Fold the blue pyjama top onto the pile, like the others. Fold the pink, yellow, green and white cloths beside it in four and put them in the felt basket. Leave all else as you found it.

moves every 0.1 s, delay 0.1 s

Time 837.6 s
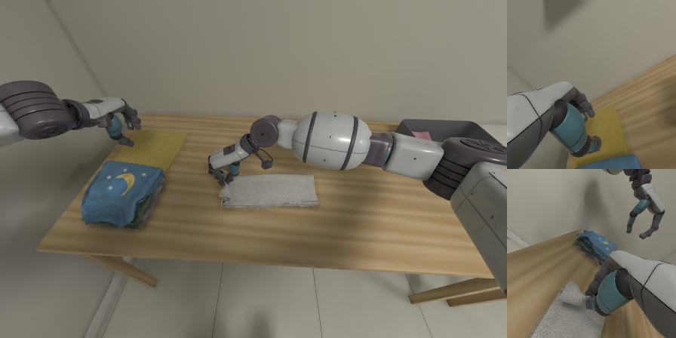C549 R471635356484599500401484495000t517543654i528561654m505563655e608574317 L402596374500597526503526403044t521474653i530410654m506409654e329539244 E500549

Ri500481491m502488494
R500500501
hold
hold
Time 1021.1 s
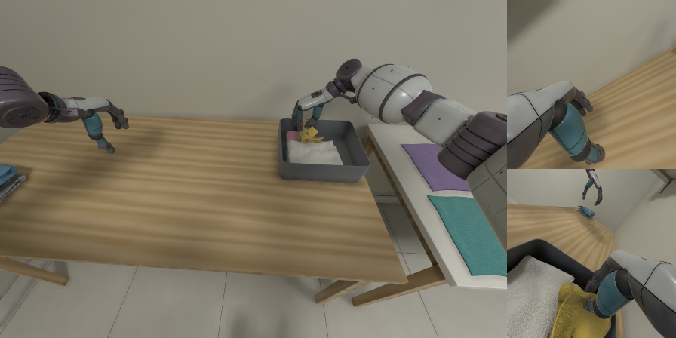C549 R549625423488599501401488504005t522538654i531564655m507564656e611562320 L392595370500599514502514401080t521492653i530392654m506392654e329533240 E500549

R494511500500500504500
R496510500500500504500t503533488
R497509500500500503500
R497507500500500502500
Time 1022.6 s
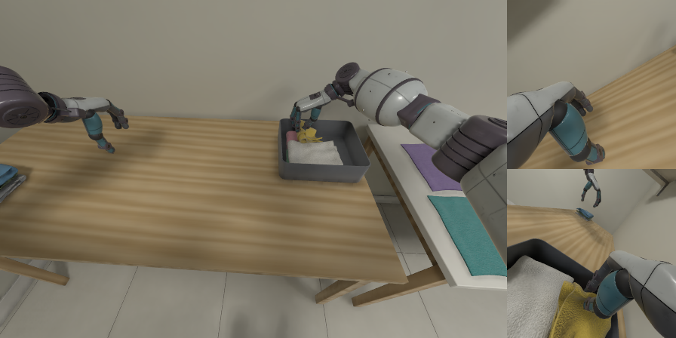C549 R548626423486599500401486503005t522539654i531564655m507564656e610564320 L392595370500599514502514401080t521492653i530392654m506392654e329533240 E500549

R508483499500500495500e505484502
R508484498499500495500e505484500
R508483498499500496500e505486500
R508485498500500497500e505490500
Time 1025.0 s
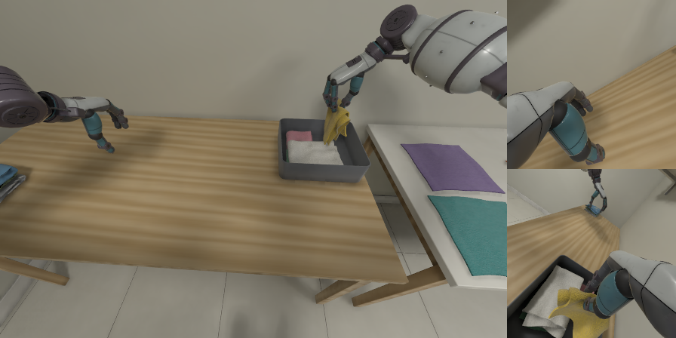C549 R573592407503600500400503503005t522538654i531563655m507563656e633543306 L392595370500599514502514401080t521492653i530392654m506392654e329533239 E500549

R511505487
R510506487
R508507489500500499500
R506506492
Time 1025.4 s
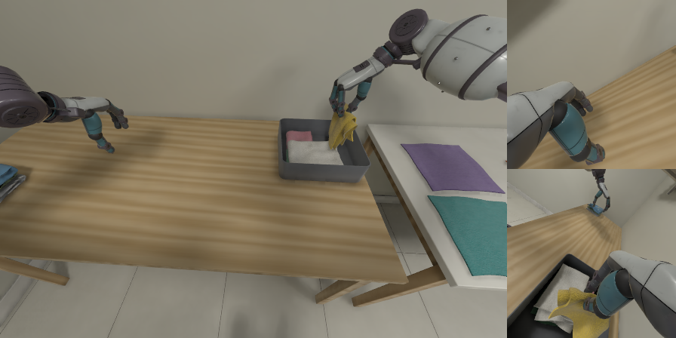C549 R577594402504600500400504503005t522538654i531563655m507563656e638544301 L392595370500599514502514401080t521492653i530392654m506392654e329533239 E500549

R503504495
R501501498499500500500t503534488
Re499496501
hold
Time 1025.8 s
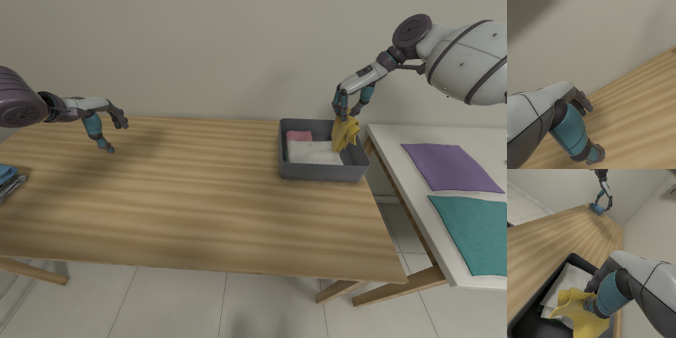C549 R579596399505600500400505503005t522538654i531563655m507563656e640544299 L392595370500599514502514401080t521492653i530392654m506392654e329533239 E500549

hold
R500501500
hold
hold
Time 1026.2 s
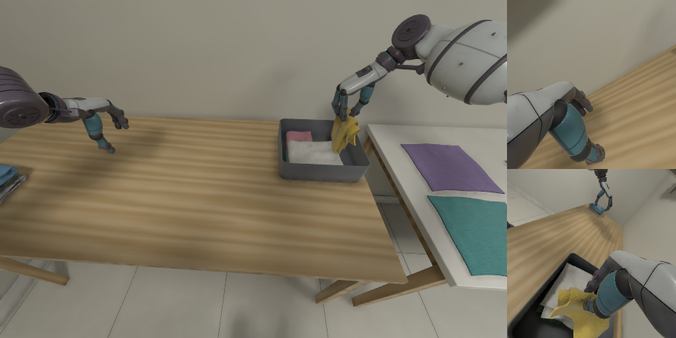C549 R579596400505600499400505503005t522538654i531563655m507563656e640544299 L392595370500599514502514401080t521492653i530392654m506392654e329533240 E500549

hold
hold
hold
hold
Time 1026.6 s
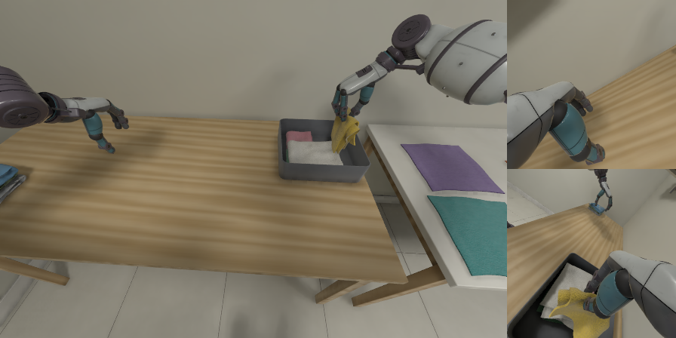C549 R579596400505600499400505503005t522538654i531563655m507563656e640544299 L392595370500599514502514401080t521492653i530392654m506392654e329533240 E500549

hold
hold
R498502500500500499500
R496504500
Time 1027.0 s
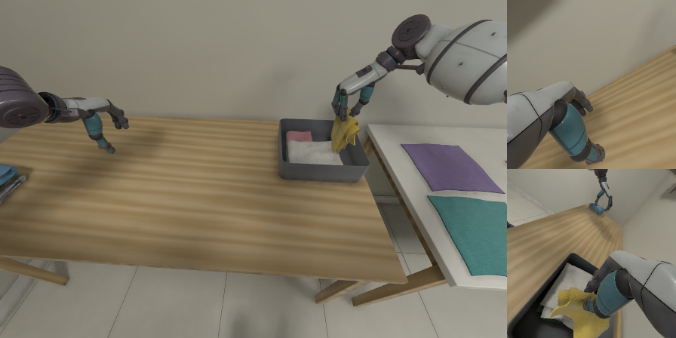C549 R579596400505600499400505503005t522538654i531563655m507563656e640544299 L392595370500599514502514401080t521492653i530392654m506392654e329533240 E500549

R494507500500500498500
R494509501500500497500i497479491
R492510501
R492509501500500498500
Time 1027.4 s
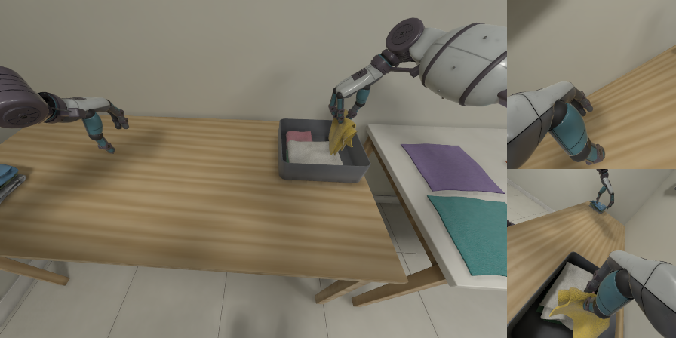C549 R577599400508600499400508503005t522538654i531563655m507563656e639544300 L392595370500599514502514401080t521492653i530392654m506392654e329533240 E500549

R491508500
R491508500501500499500
R491509500
R491508500
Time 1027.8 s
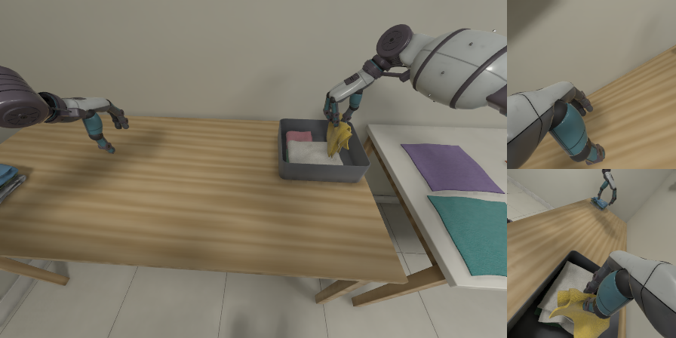C549 R573603400510600500401510504005t522537654i532561655m507563656e638546301 L392595370500599514502514401080t521492653i530392654m506392654e329533240 E500549

R491508501
R491508501500500501500
R492508500e497501504
R492508500500500501500
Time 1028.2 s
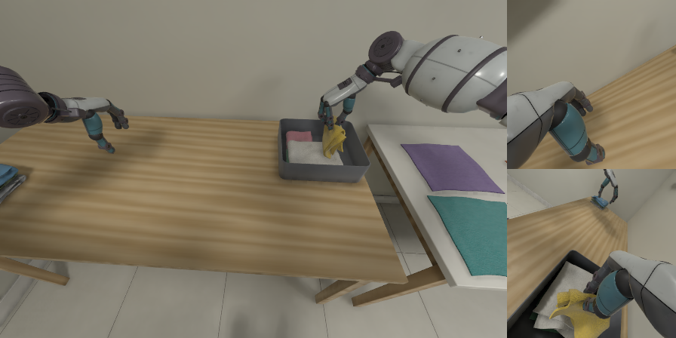C549 R569607400510600500401510504005t522537654i532561655m507563656e637548303 L392595370500599514502514401080t521492653i530392654m506392654e329533240 E500549

R491507500500500502500
R491508500500500502500
R492508501500500502500
R492508501
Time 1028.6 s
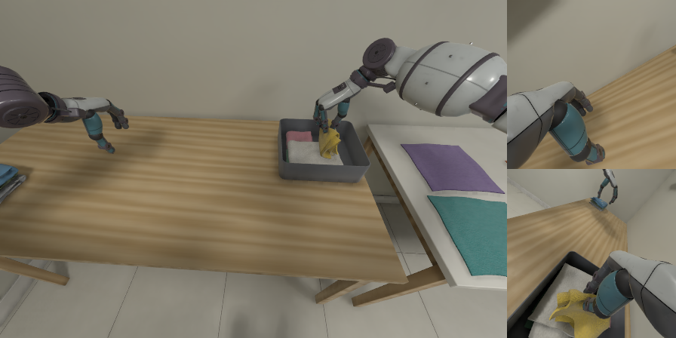C549 R566610400507600499400507504005t522537654i532561655m507563656e636549303 L392595370500599514502514401080t521492653i530392654m506392654e329533240 E500549

R493506500501500502500
R494504500
R498502500
hold
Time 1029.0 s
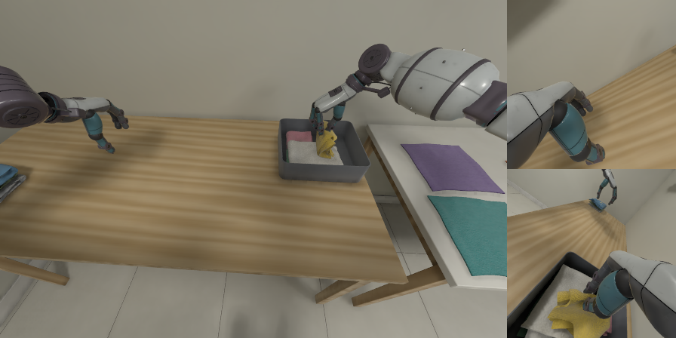C549 R562613400505600500400505504005t522537654i532561655m507563656e635551304 L392595370500599514502514401080t521492653i530392654m506392654e329533240 E500549

hold
hold
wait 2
R498502500
R495503500
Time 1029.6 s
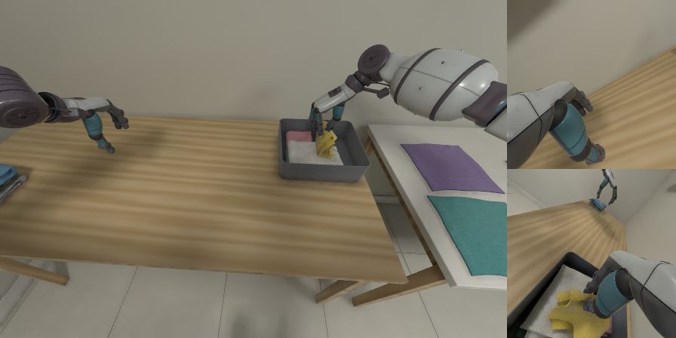C549 R562613400505600500400505504005t522537654i532561655m507563656e635551304 L392595370500599514502514401080t521492653i530392654m506392654e329533240 E500549

R493505500499499499500
R492506500
R491508501500500499500
R491508501
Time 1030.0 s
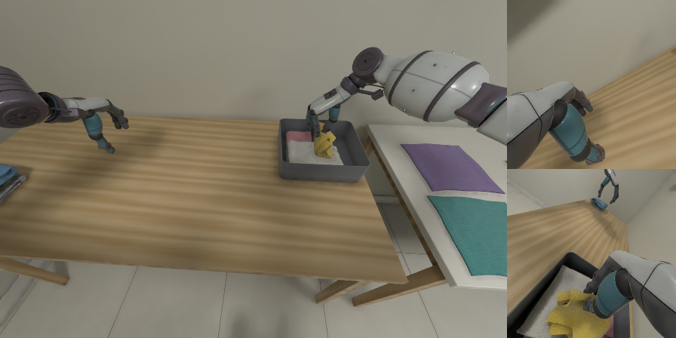C549 R559615400506600499400506503005t522537654i532561655m507563656e633552305 L392595370500599514502514401080t521492653i530392654m506392654e329533240 E500549

R490508500e496499504
R491508500500500499500e496499504
R491507500
R491508500500500498500
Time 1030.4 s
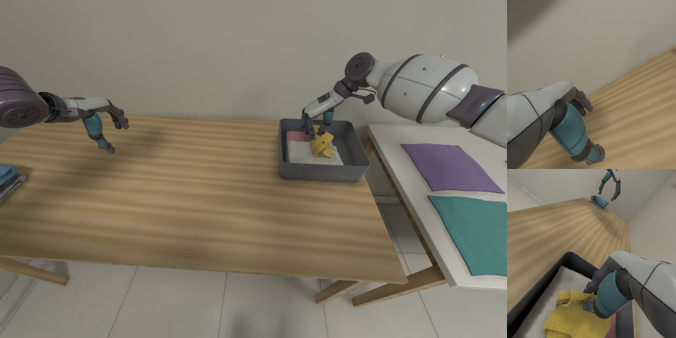C549 R555619400507600499400507503005t522537654i532561655m507563656e631552307 L392595370500599514502514401080t521492653i530392654m506392654e329533240 E500549

R492508501
R492509500500500498500
R492509500
R491508500500500498500
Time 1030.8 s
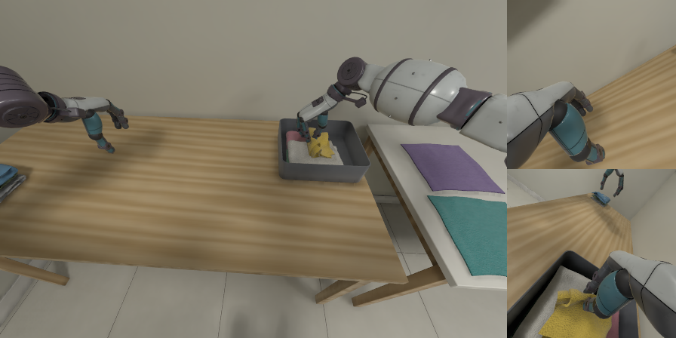C549 R552622400510599499401510503005t522537654i532561655m507563656e629553308 L392595370500599514502514401080t521492653i530392654m506392654e329533240 E500549

R492509500500500498500
R492508500500500498500
R493507500500500498500t503536487
R494505501
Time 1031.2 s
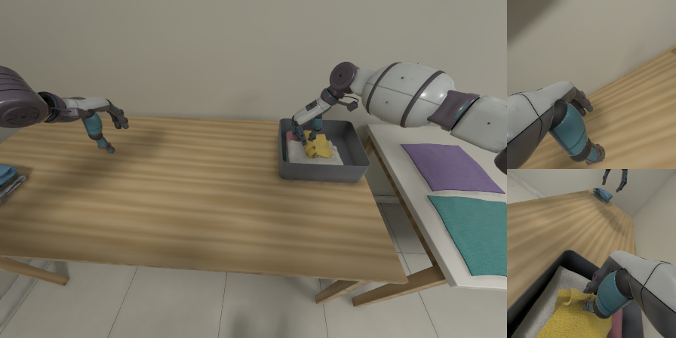C549 R549626400513599499401513504005t522537654i532561655m507563656e627554310 L392595370500599514502514401080t521492653i530392654m506392654e329533240 E500549

hold
hold
hold
Rt502532489i497485493m500491495
Rt501516495i498503500m499505498
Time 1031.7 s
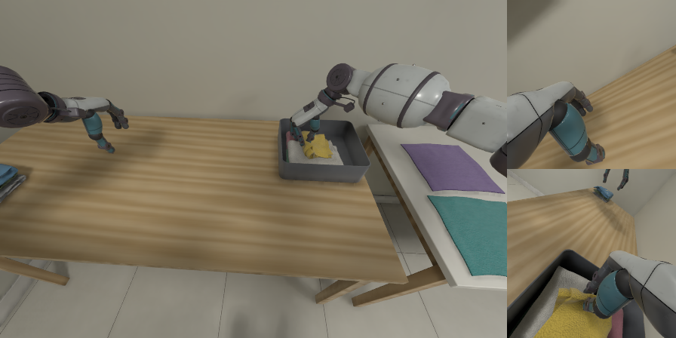C549 R548627401513599499401513504005t522537654i532561655m507563656e626555311 L392595370500599514502514401080t521492653i530392654m506392654e329533240 E500549

R499499500500500501500t499498499i498519501m499515500
R499499500500500502500t499491499i499522500m500519499
R499499500500500503500t499487499i498520499m500515498
R500499500500500503500t500491500i499513499m500513499
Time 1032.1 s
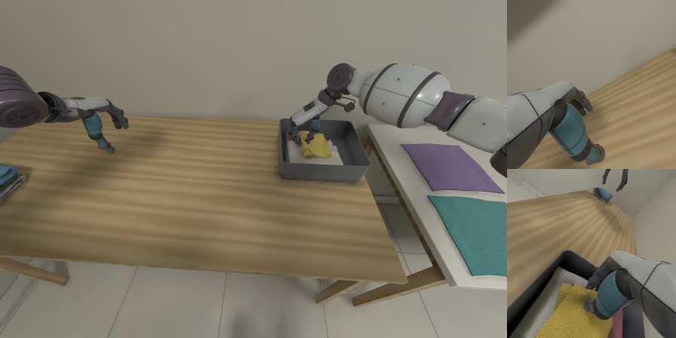C549 R547626401512599499401512504020t521536653i531577656m506576655e626555311 L392595370500599514502514401080t521492653i530392654m506392654e329533239 E500549

R500499500500500502500t500497500i499504499m500506500
R499499500500500502500
R498499500500500503500t500501500
R499499500
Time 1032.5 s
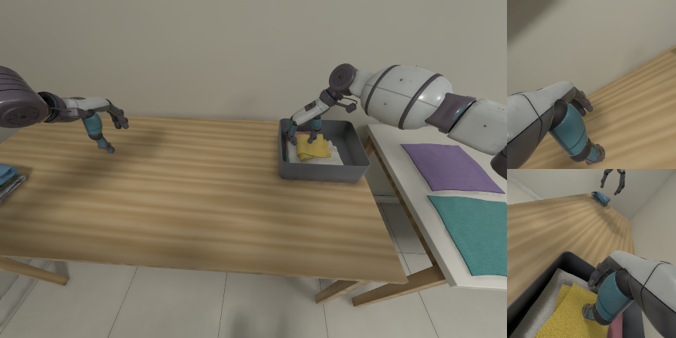C549 R547626401508600499400508504040t521528653i530588654m506588654e627556310 L392595370500599514502514401080t521492653i530392654m506392654e329533240 E500549

R500499500500500502500
R499499500501500502500e502499499
R499500500500500502500e501499499
R499500500500500502500
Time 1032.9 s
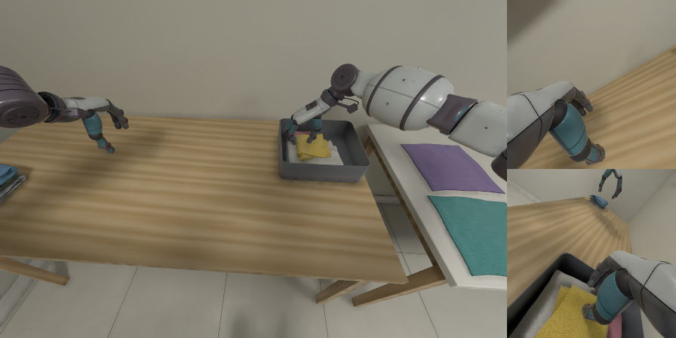C549 R546625401505600500400505504039t521528653i530588654m506588654e627557309 L392595370500599514502514401080t521492653i530392654m506392654e329533239 E500549

R500500500
hold
hold
R500495500
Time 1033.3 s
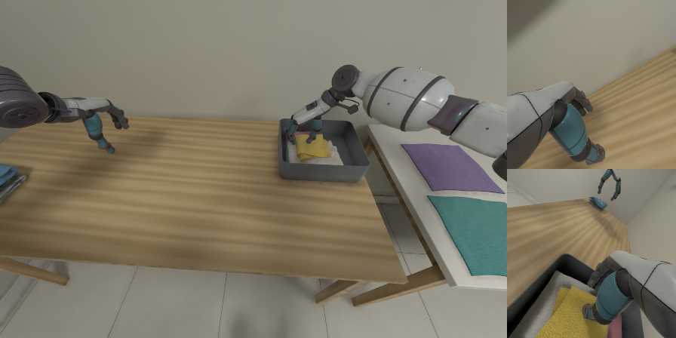C549 R546626401503600500400503504039t521529653i530588654m506588654e628557309 L392595370500599514502514401080t521492653i530392654m506392654e329533240 E500549

R500490500500500501500
R501484500500500502500
R501480500500500502500
R502477500500500502500
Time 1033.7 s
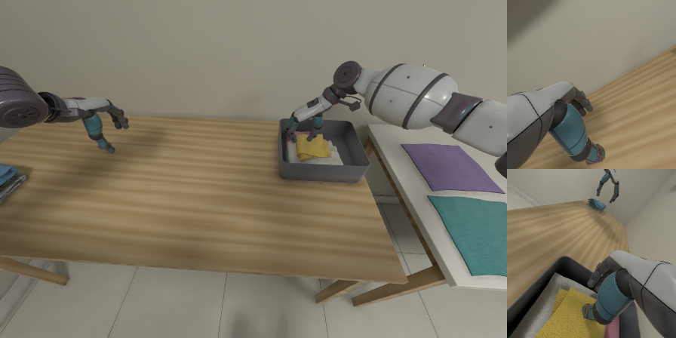C549 R546622401502600500400502504039t521529653i530588654m506588654e628556309 L392595370500599514502514401080t521492653i530392654m506392654e329533240 E500549

R503478500500500502500e504490498
R504479500500500502500e504489499
R505480500
R504489500
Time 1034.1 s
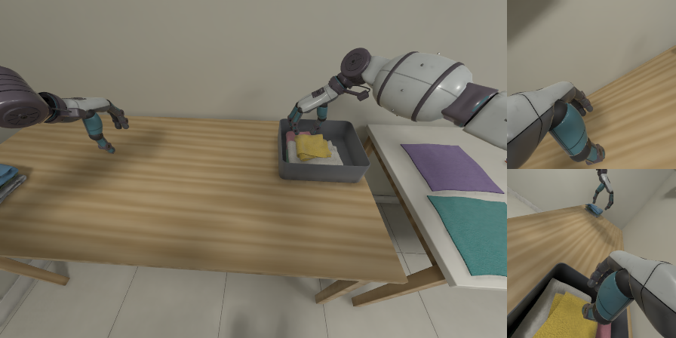C549 R547612401499600500400499504039t521529653i530588654m506588654e630552308 L392595370500599514502514401080t521492653i530392654m506392654e329533240 E500549

hold
hold
hold
hold
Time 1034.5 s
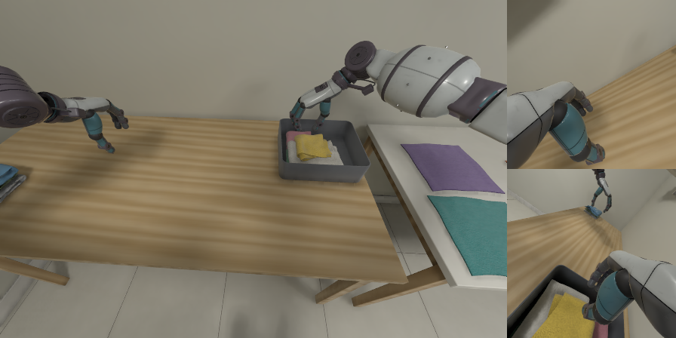C549 R548609401499600500400499504039t521529653i530588654m506588654e631551308 L392595370500599514502514401080t521492653i530392654m506392654e329533240 E500549

hold
hold
R499500500
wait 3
R504491500500500501500t500496500i500504500m500504500
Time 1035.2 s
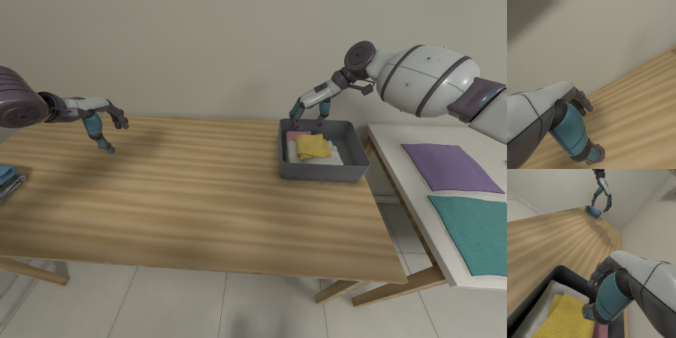C549 R548609401499600500400499504039t521529653i530588654m506588654e631551308 L392595370500599514502514401080t521492653i530392654m506392654e329533240 E500549

R508482500t500492500i500508500m500508500
R510478501500500502500t500489500i500510500m500511500
R509479500t500488500i500511500m500511500
R508480501500500501500t500488500i500511500m500511500
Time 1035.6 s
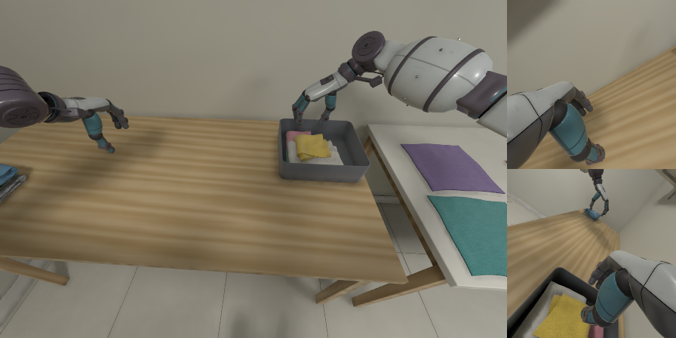C549 R551602401497600500400497504056t521520653i530596654m506597654e632550307 L392595370500599514502514401080t521492653i530392654m506392654e329533240 E500549

R507479501t500489500i500511500m500511500e502489500
R506479501500500501500t500489500i500511500m500511500e503489498
R506478502t500489500i500511500m500511500e501490500
R507479502t500490500i500510500m500510500
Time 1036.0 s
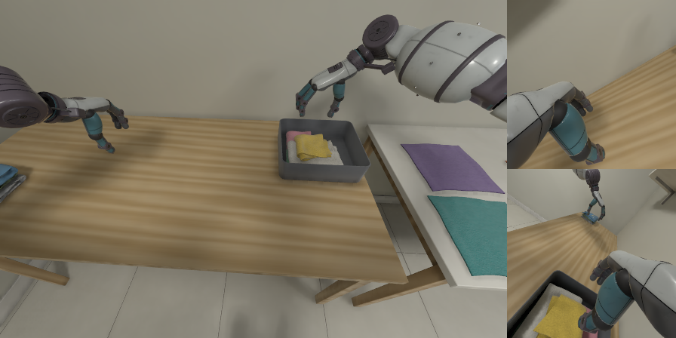C549 R554593402495600500400495504084t521506653i530610654m506610655e633546306 L392595370500599514502514401080t521492653i530392654m506392654e329533240 E500549

R507478503500500501500
R507480503m500503500
R507480502
R506479502500500501500
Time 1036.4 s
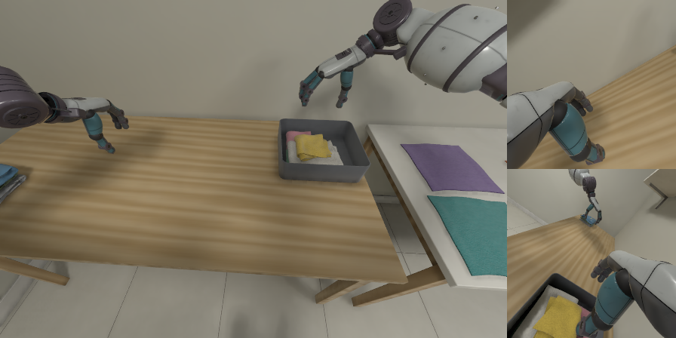C549 R557584403494600500400494504100t521498653i530618654m506618655e633543306 L392595370500599514502514401080t521492653i530392654m506392654e329533240 E500549

R506479503e499490502
R505483503e499490501
R503488502
R501493501
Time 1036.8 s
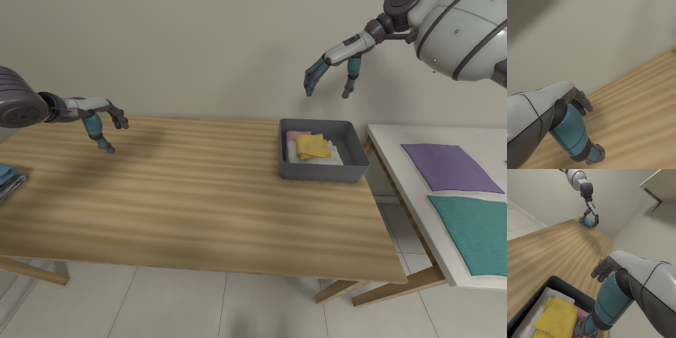C549 R559576404493600501400493504100t521498653i530618654m506618655e633539306 L392595370500599514502514401080t521492653i530392654m506392654e329533240 E500549

hold
hold
hold
hold
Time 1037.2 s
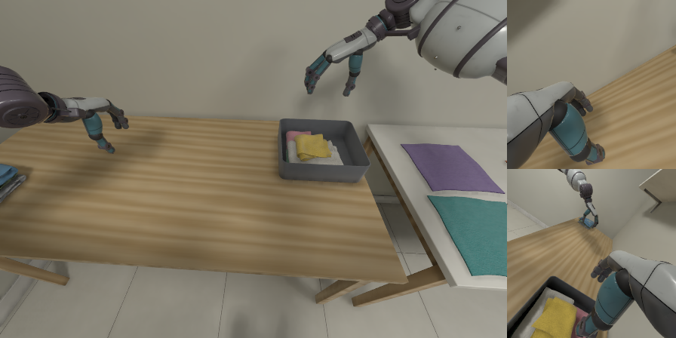C549 R559575404493600501400493504100t521498653i530618654m506618655e633539306 L392595370500599514502514401080t521492653i530392654m506392654e329533240 E500549

hold
hold
hold
hold
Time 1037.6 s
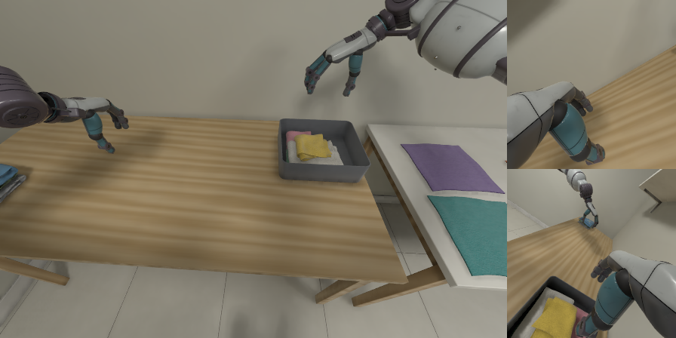C549 R559575404493600501400493504100t521498653i530618654m506618655e633539307 L392595370500599514502514401080t521492653i530392654m506392654e329533240 E500549

done
